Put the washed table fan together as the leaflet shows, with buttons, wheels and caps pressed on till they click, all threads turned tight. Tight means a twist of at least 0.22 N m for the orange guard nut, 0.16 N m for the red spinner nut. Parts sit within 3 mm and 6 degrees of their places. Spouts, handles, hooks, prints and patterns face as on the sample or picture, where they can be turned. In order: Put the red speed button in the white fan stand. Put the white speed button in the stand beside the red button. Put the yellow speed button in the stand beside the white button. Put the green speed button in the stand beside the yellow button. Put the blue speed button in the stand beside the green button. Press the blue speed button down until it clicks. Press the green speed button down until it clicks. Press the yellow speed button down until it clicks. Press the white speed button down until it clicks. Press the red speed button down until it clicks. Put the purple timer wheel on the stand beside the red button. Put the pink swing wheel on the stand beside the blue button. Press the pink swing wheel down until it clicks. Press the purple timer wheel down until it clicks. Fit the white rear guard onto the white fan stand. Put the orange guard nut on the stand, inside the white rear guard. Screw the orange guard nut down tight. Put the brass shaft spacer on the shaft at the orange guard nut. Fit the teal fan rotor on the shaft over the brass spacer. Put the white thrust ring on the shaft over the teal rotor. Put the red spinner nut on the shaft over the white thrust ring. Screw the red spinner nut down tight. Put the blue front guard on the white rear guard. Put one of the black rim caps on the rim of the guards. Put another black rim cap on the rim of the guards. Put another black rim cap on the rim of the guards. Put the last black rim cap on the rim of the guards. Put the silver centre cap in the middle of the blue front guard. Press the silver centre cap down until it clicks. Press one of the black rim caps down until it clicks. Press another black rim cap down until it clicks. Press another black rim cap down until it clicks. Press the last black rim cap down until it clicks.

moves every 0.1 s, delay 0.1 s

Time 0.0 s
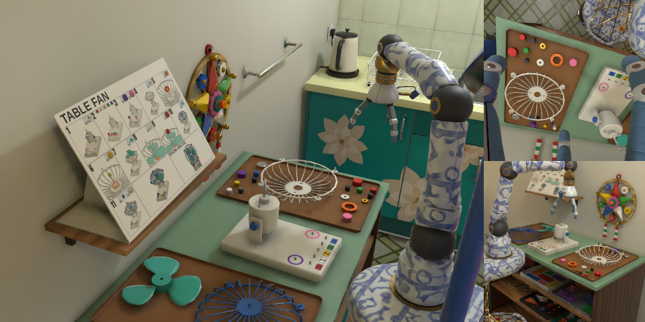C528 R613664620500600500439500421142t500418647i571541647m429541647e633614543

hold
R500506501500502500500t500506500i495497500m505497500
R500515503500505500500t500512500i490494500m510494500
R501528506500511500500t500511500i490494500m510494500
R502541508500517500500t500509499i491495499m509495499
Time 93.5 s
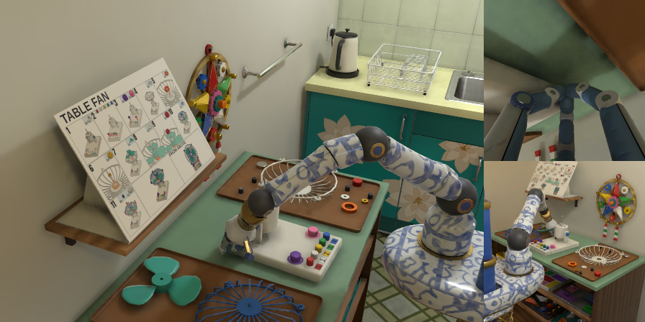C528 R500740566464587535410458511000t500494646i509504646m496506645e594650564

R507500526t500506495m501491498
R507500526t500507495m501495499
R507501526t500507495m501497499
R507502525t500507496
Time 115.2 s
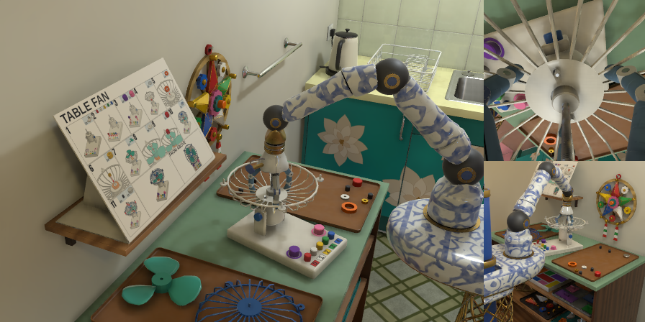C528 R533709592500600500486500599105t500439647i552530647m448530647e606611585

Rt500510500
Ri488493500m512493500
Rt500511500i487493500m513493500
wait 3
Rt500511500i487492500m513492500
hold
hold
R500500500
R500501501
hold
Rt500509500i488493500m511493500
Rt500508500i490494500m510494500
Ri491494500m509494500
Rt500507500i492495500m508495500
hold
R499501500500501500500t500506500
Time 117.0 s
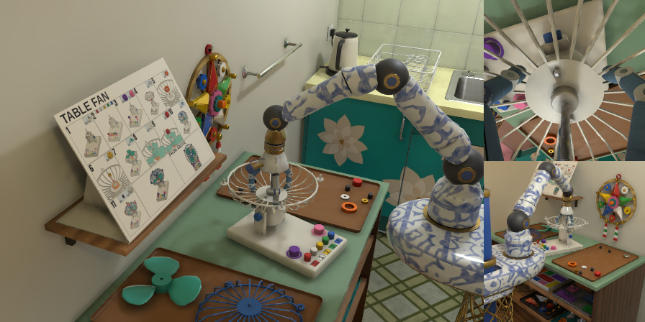C528 R533709593500600500486500599101t500441647i550529647m450529647e606612586

Rt500507500
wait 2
Rt500505501i494496501m506497501
Rt500496501i502501501m498501501
Rt500488501i511506501m489507501
Rt500488500i514508500m486508500
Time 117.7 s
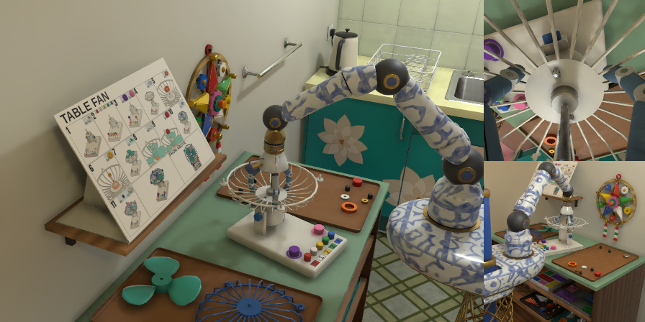C528 R533709593500600500487500599106t500438647i552530647m448530647e606612586

Rt500485498i515508498m486508498
Rt500488497i511507497m489506497
Rt500491498i507504498m493504498
Rt500497499i501501500m499501500
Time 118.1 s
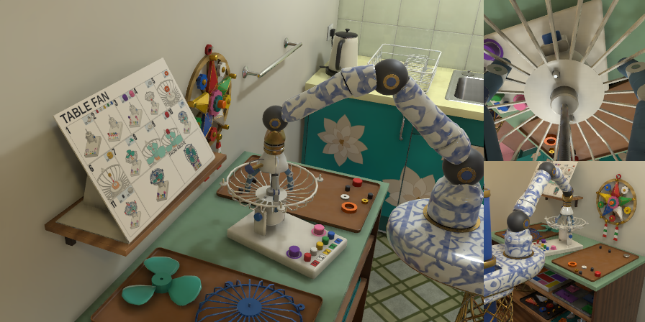C528 R533709593500600500487500599140t500422646i567539646m433539646e606612586

Rt500503501i497498501m502499501
Rm504498501
Rt500503501
hold
R500495500t500501500
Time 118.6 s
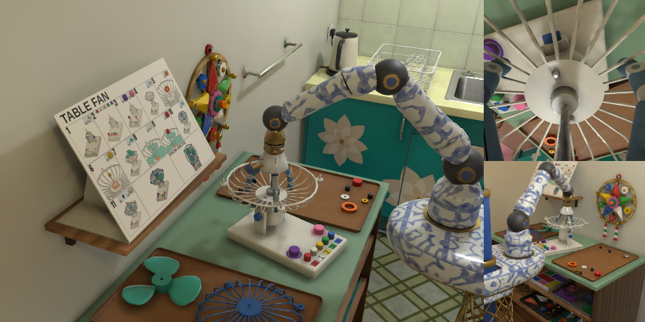C528 R533709593500600500487500599137t500423646i566538647m434538647e606612586

R500489500t500502501i496498501m504498501
R501484500t500506502i491495502m509495502
R501483500t500508502i488493503m511493503
R500487500t500498499i503502499m496502499
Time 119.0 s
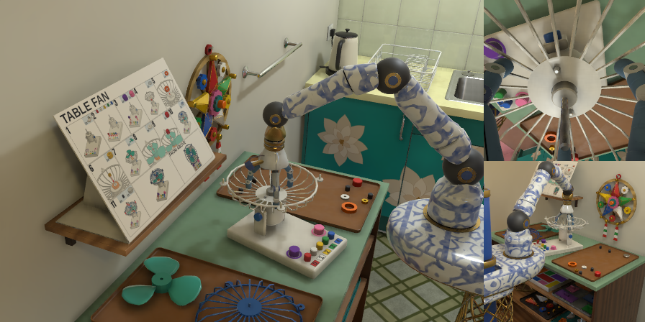C528 R533705593500600500487500599129t500426647i562536647m438536648e607610585

Rm493504498
hold
hold
hold
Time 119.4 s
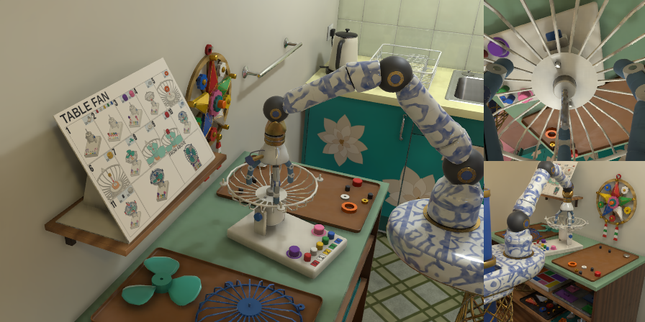C528 R533702593500600500487500599133t500425647i564537647m436537647e608610585

R507494507t500510500i495497500m505497500
R514487516t500515500i490494500m510494500
R520474525500501501500i490494500m510494500
R524465530i490494500m510494500
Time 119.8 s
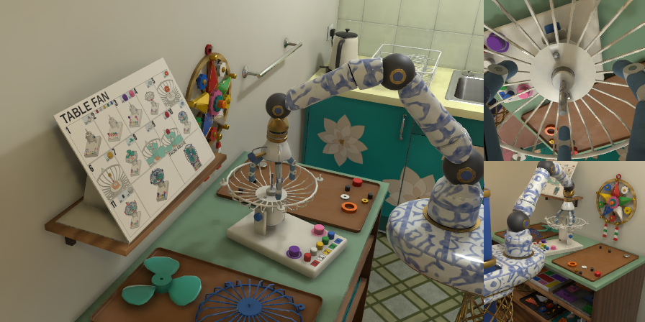C528 R535699596500600500487500599121t500433647i560535647m440534647e611607586

R532463533500502499500t500503500i490494500m510494500
R539468533t500503500i490494500m510494500
R547479531500502499500t500505500i490494500m510494500
R553490529t500507500i490494500m510494500
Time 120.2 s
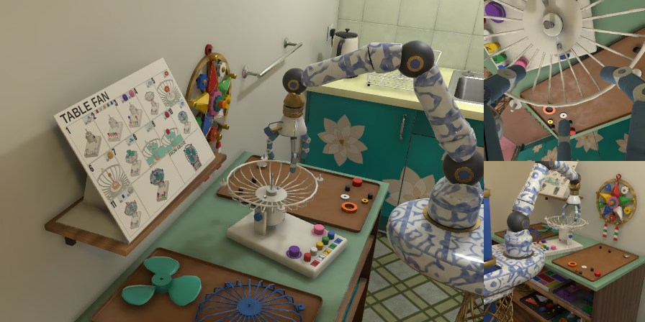C528 R548685610499600500489500599097t500441647i547527647m453527647e623599589

R556502526500502499500t500509500i491495500m509495500
R557513523t500509500i496498500m504498500
R555523519500501499500t500508500i497498500m503498500
R551530515500502499500t500501500m502499500
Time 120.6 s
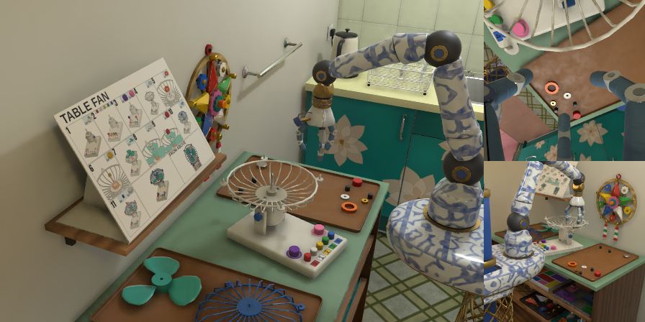C528 R571685622499600500491500600075t500450647i537522647m463521647e639592588

R546537513t500503500i493496499m508496499
R542543511i499499500m501500500
R536549508501501500500t500505500
R531553506t500502500i499500500m499500500
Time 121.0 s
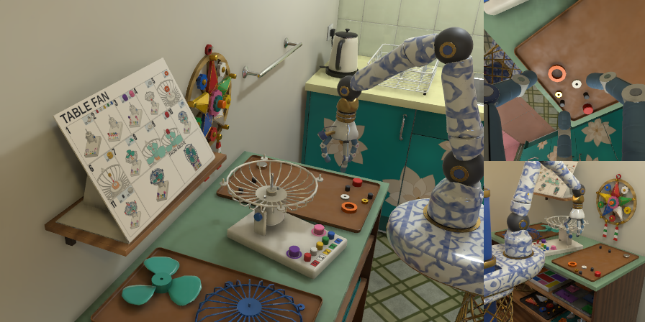C528 R591701628499600500493500600065t500455647i533519646m467519646e644591589

R522554504t500503500i501501500m499501500
R514551503
R508541501
R503527500m499500500
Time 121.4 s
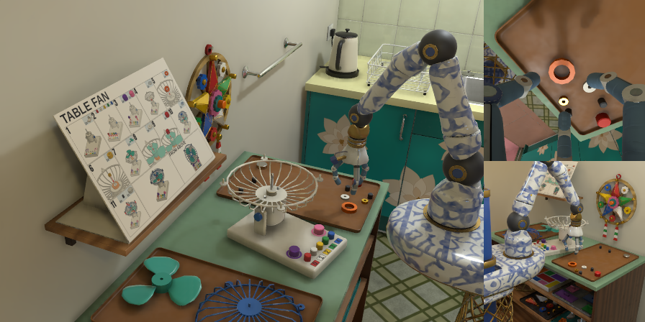C528 R601724630499600500494500600065t500458647i535520646m465520646e636595597

R501514500500500500500
hold
hold
hold
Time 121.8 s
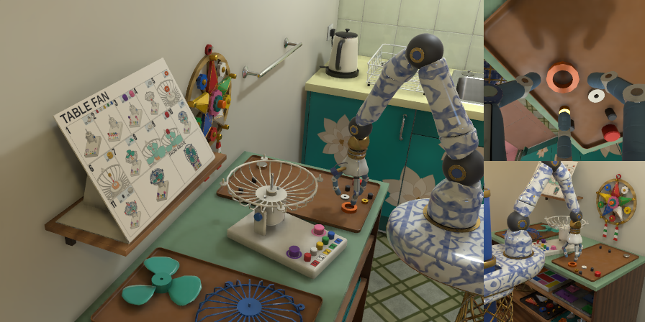C528 R602731631500600500494500600066t500459647i535520646m465520646e632599602

R500507499
R501515498
R501519499
R500518499
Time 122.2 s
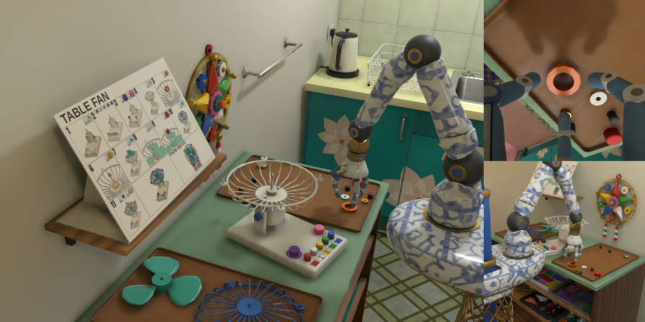C528 R602735630500600500494500600066t500459647i535520646m465520646e630600603

R500515500
R500512500
R500507500
R500502500
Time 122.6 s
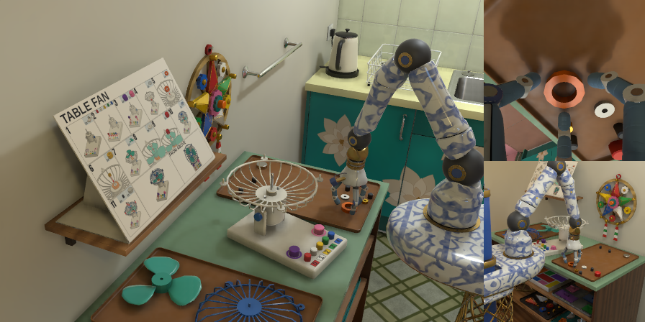C528 R602741630500600500494500600066t500459647i535520646m465520646e626604607

hold
hold
Rt500503500i498499500m502499500
Rt500508500i493496500m507496500
Rt500502500i498499500m502499500
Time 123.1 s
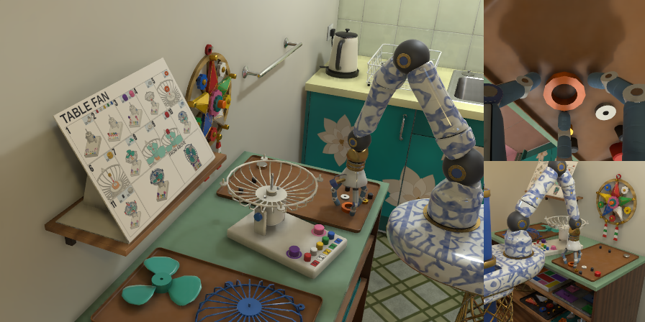C528 R602742630499600500494500600065t500460647i535520646m465520646e625604608

Rt500505499i493496499m507496499
Rt500504500i497498500m503498500
Ri496498500m504498500
Rt500499500i500500501m500500501
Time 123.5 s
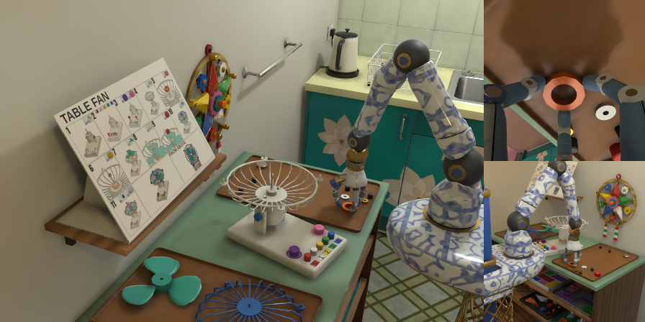C528 R602742630499600500494500600051t500466646i529517646m471517646e625604608

Rt500503499i495497499m506497499
Rt500508497i489494496m511494496
Rt500510497i486492495m513492495
R500498500
R500490500i488493496
R500480500
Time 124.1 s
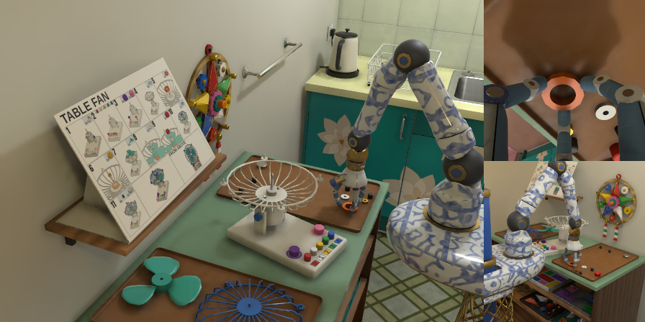C528 R602742630499600500494500600047t500468646i526515646m473515646e625604607

R498470499i489494496m512494496
R495461498
R488452495
R480446492
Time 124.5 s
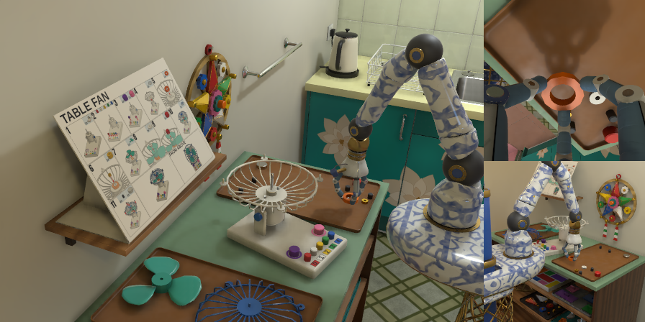C528 R601730630499600500494499600047t500468646i527515646m473515646e632598600

R472447489
R467450487
R462455484
R458458482
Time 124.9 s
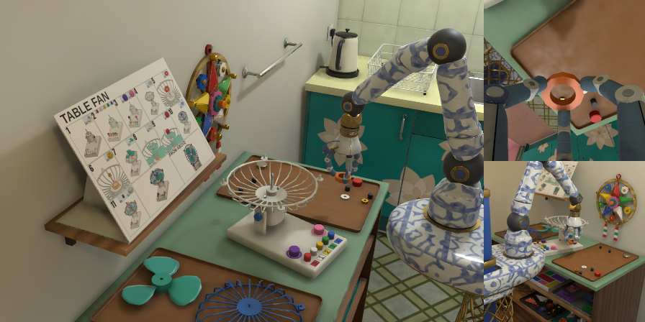C528 R591707625499600501494499600047t500468646i527515646m473515646e641592589

R455462480
R452465479
R451469477
R450472476e478508503
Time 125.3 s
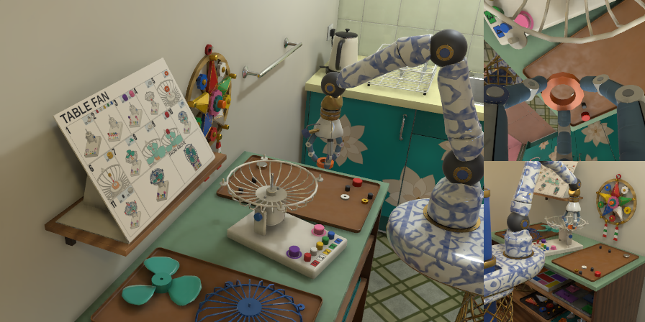C528 R572690616500600501494499600047t500468646i527515646m473515646e639592585

R448477473
R447481473
R446488470
R449496469
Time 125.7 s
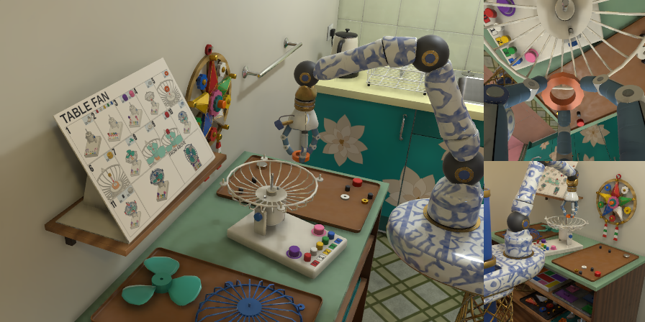C528 R551679605500600501494499600047t500468646i527515646m473515646e627596586

R458512474
R471526481
R485533490
R496534497
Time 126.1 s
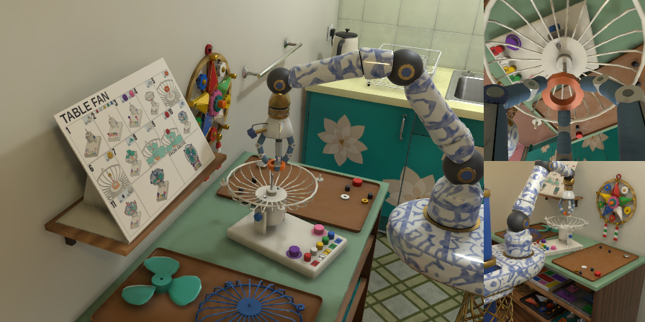C528 R534683593500600500494500600047t500468646i527515646m473515646e613605584

R501530500
R500523501
R500513501
R501505500
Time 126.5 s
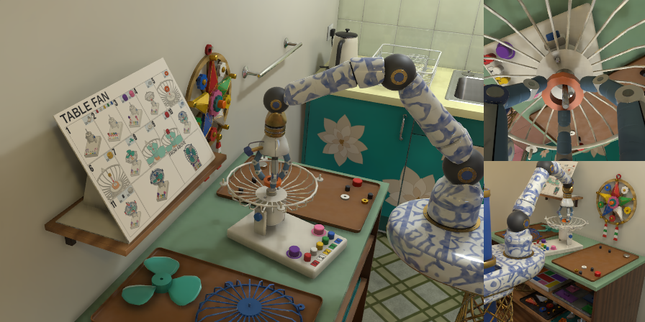C528 R532696592500600500494500600047t500468646i527515646m473515646e609608584

hold
hold
R499505501
R498509502
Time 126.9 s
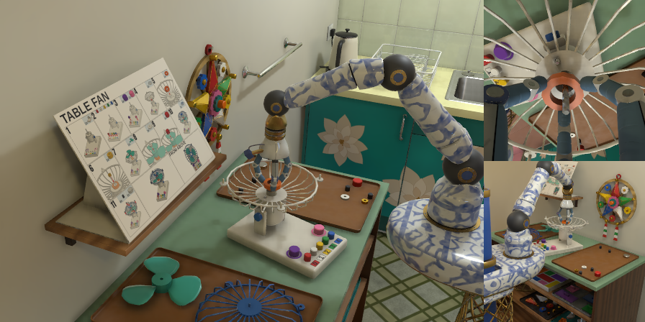C528 R533697592500600500494500600047t500468646i527515646m473515646e609608584

R498510502
R499507501
R500506500
R500506500
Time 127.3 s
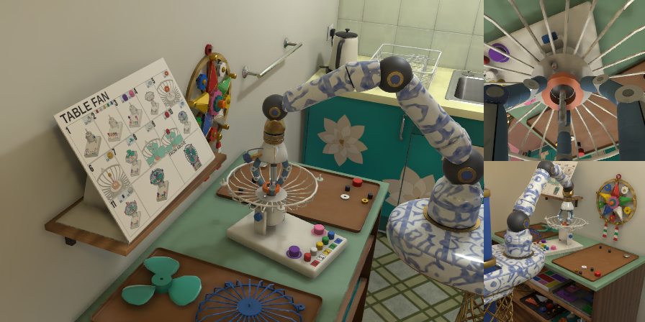C528 R532701593500600500494500600047t500468646i527515646m473515646e608610585

hold
hold
hold
Rt500507498i492495497m510494497
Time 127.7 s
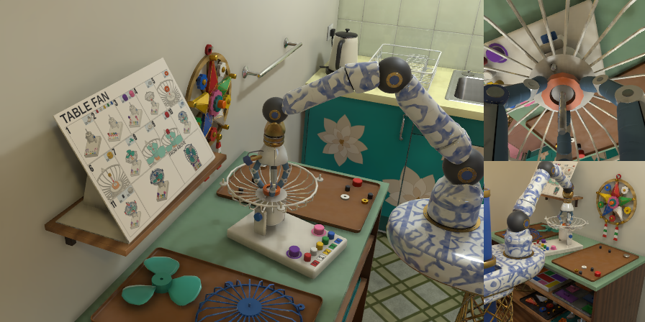C528 R532703593500600500494500600048t500467646i526515646m472516647e607610585

Rt500502499i497498499m503498499
Rt500499500i501500500m499500500
Rt500499500i501501500m499501500
Rt500498500i502501500m499501500
Rt500497500i502501500m499501500
Rt500497500i503502500m498502500
Rm498501500
Ri503502500m498501500
